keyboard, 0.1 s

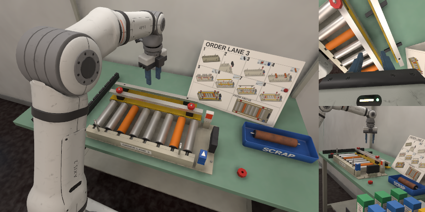R -21 429 591, 0 100 -1, 67 0 74, 45. Base. Camera 616, 1 71 71, 100 -1 0

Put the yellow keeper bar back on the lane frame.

> r3 w13 q4
